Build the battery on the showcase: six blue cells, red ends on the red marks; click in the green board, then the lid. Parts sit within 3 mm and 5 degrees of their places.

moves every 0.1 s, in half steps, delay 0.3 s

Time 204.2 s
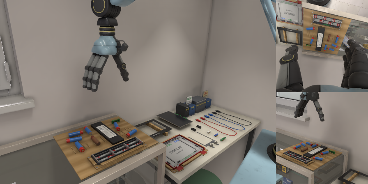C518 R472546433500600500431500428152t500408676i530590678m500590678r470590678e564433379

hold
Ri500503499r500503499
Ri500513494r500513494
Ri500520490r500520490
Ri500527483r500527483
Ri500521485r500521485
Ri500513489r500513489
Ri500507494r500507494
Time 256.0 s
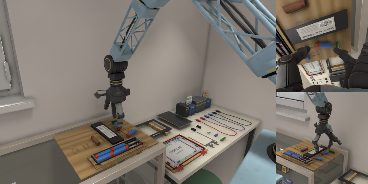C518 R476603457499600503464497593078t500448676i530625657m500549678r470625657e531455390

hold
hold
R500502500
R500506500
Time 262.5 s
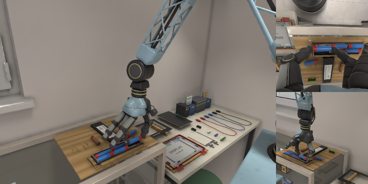C518 R499603419494600495420492441061t500457676i530626655m500542678r470626655e563439393

hold
R500502500
hold
hold
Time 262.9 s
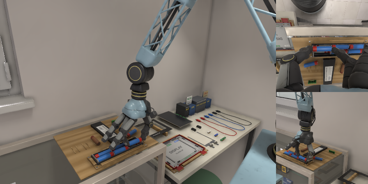C518 R499605419494600495420492441061t500457676i530626655m500542678r470626655e562440394

hold
R502502499t500502500m500499500
Rt500501500m500500501
Rt500499500m500501500
R500502500500500500500
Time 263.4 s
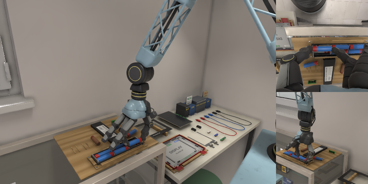C518 R499605419494600495420492441061t500457676i530626655m500542678r470626655e562440394

Rt500498500m500501500
Rt500498500m500502500
R500494500t500494500m500506500
R500486500t500494500i500499501m500508500r500499501
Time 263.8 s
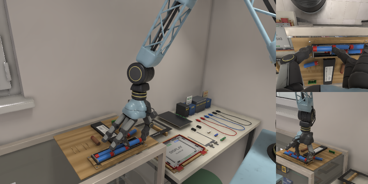C518 R499605419493600494420491441063t500457676i530626655m500543678r470626655e562440395

R497474497m500505500
R491470493m500501500
R476476483i500499501m500499500r500499501
R461486472
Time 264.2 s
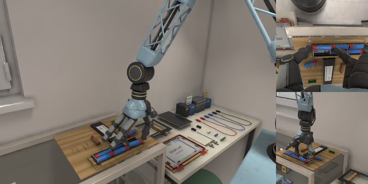C518 R499603418493600494420491441074t500451676i530626656m500549678r470626656e563439393

R453494467502500499500
R453498467
R469504476
R484508487
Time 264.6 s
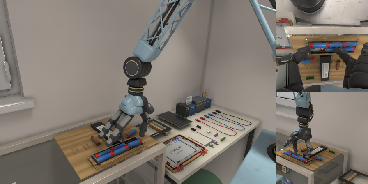C518 R494599414493600495420492441076t500450676i530625657m500549678r470625657e561438389

R494516496
R497520499
R500524500
R501522502
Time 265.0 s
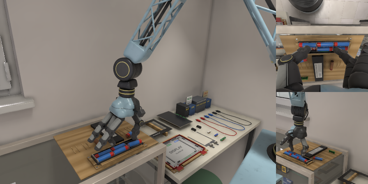C518 R488600410494600495420492441076t500450676i530625657m500549678r470625657e557439389

R503518501t500499500
R500516500
Rt500497501
hold
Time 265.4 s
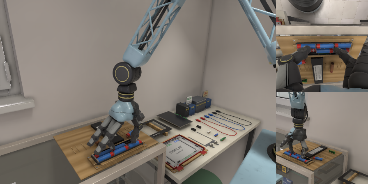C518 R488603410494600496420493441074t500451675i530625657m500549678r470625657e554440390

hold
R503508501t500497501
R501500502t500496502
R501488504
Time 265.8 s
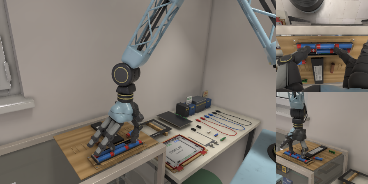C518 R488604410495600497419495441075t500451675i530625657m500549678r470625657e553441389

R505478513497496503500
R508478538498490501500t500500499
R513488566500484500500t500502499e517504526
R516496597501478497500
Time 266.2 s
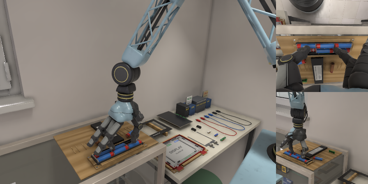C518 R488602411495600496420493441078t500448677i530625657m500549678r470625657e556440389

R521500614503472497500
R523502613503472497500
R519508598504476499500
R513514566502484499500
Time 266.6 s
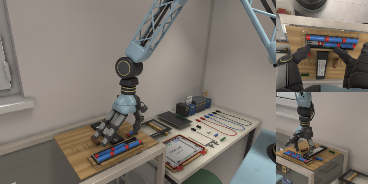C518 R491600426496600496428494431077t500449676i530625657m500549678r470625657e560442397

R508518536502492499500
R503516514
R501512502
R499506498
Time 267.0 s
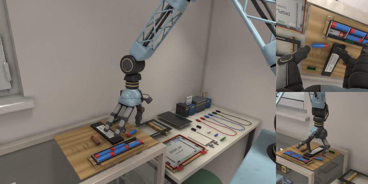C518 R495602443498600496440496420077t500449676i530625657m500549678r470625657e562447406

hold
R500500500
hold
hold
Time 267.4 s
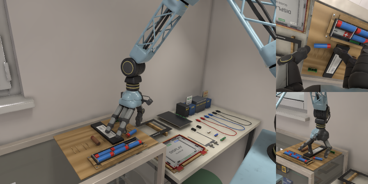C518 R495604444498600497440496420077t500449676i530625657m500549678r470625657e561447407

R501504502
R501508502
R501510502
R501510502
R500510500
R500512500
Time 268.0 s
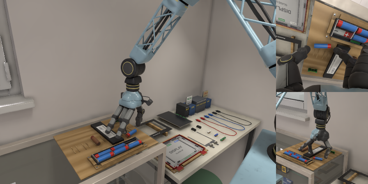C518 R495605445498600497440496420077t500449676i530625657m500549678r470625657e560448407

R500512500
R502512499
R502512499
hold
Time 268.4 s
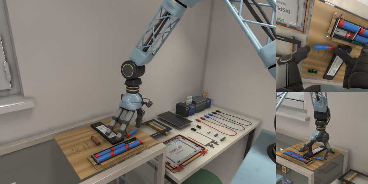C518 R495607445498600497440496420077t500449676i530625657m500549678r470625657e559449409

R500504500
hold
hold
Rt500504500i500501499m500496500r500501499
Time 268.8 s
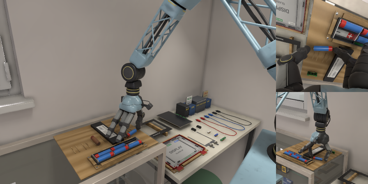C518 R495609445498600497440496420077t500449676i530625657m500549678r470625657e558450409

Rt500508500m500494500
hold
Ri500501499m500495500r500501499
Rm500495500
Rm500495500
Rt500502500m500495500
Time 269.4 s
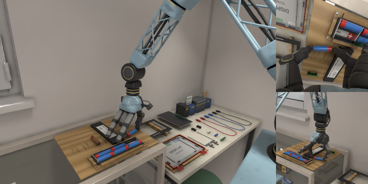C518 R495609445498600497440496420066t500455676i530626656m500544678r470626656e558450409

Rt500503500m500494500
Rt500505499m500494499
Rt500506499m500493499
Rt500507499
Rt500507499
R500498500
R500492500
R500482500
R502468493500502500500
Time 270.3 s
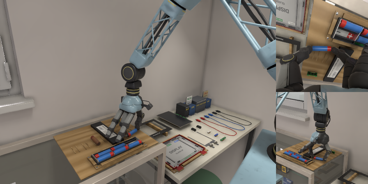C518 R495609445498600497440496420061t500457676i530626655m500541678r470626655e558450409

R502458482500506500500
R502458456498516501500
R503466430495524504500
R505482414495528504500
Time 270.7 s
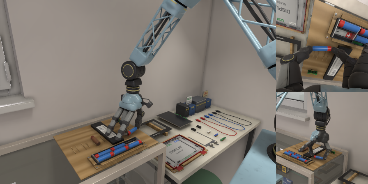C518 R495605444498600497439496421061t500457676i530626655m500541678r470626655e561447406

R506496416495528504500
R504508438496520501500
R502514467498510501500
R500512489
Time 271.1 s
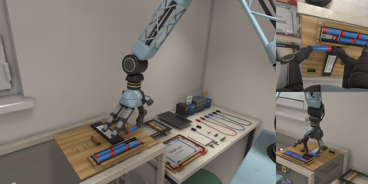C518 R496599430495600496427493432061t500457676i530626655m500541678r470626655e563440396

R501508497498500501500
hold
R500502500
hold
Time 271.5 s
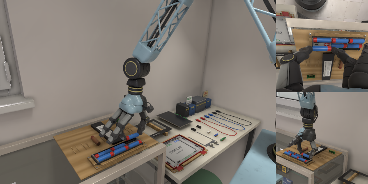C518 R496602423494600495422492438061t500457676i530626655m500541678r470626655e562440395

hold
hold
hold
hold
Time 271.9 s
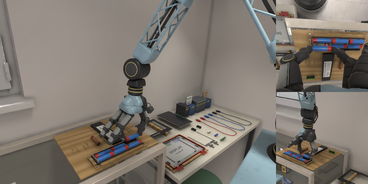C518 R496602423493600494422491438061t500457676i530626655m500541678r470626655e562440395

R500504500498502501500
R500508500
R498512501
R498512501
R500510500
R502506499
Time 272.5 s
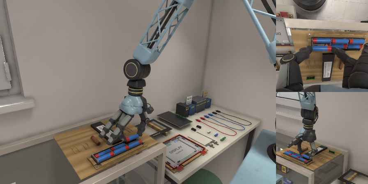C518 R496603423493600494422491439061t500457676i530626655m500541678r470626655e561441397

hold
R500500500
Rt500500501m500495499
Rm500493499
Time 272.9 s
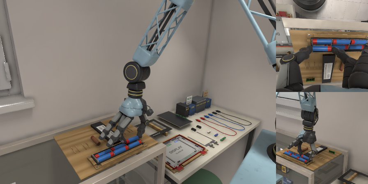C518 R496605423493600494422490439061t500457676i530626655m500541678r470626655e561442397

hold
Rt500503499
Rt500503499m500495499
R502502499t500501500m500499500
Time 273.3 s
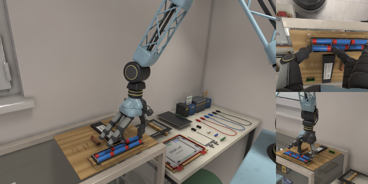C518 R495605423493600494422490439062t500455677i530626655m500540678r470626655e561442398

Rt500499500m500501500
R503502501
Rt500499500m500501500
Rt500498500m500501500
R500500500t500496500m500503500
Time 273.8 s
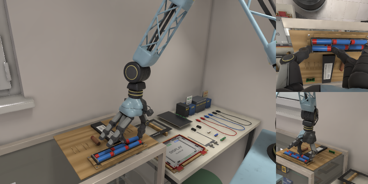C518 R496605423493600494422490439064t500455676i530626655m500542678r470626655e561442398

R500492500t500494500m500507500
R497484499t500496500i500499501m500508500r500499501
R494472496m500504500
R487468490
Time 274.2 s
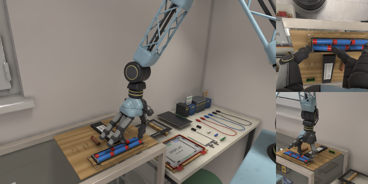C518 R496605423493600494422490439070t500452676i530626655m500545678r470626655e561442397

R469474476i500499501m500499500r500499501
R452488461502500499500
R441496452
R441500454501500497500
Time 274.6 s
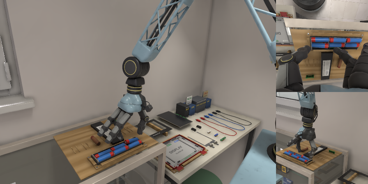C518 R493599421493600494422490439076t500450676i530625656m500549678r470625656e562439394

R458502465
R477508479
R490514491
R497520497
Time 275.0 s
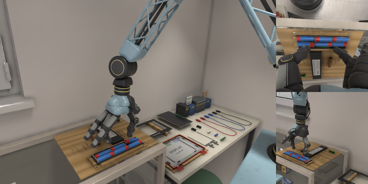C518 R482599412494600495421492439075t500450676i530625657m500549678r470625657e555441390

R500524500
R500528500
R501522502t500500499
R501516502
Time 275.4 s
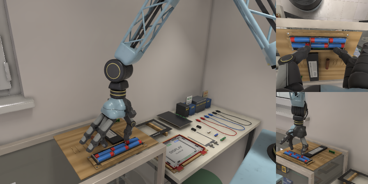C518 R480602411494600495421493439075t500450676i530625657m500549678r470625657e552442390

R500516500t500498500
hold
hold
R500508500t500503501m500496500
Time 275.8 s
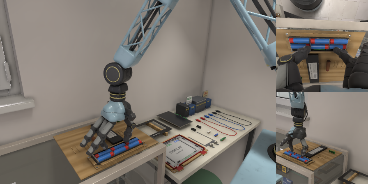C518 R480604411496600496421494439074t500451675i530625657m500549678r470625657e550443390

R500500500t500505501m500495500
R501488502m500495500
R500478506t500505501m500495500
R498478522499500503500t500501500m500498500
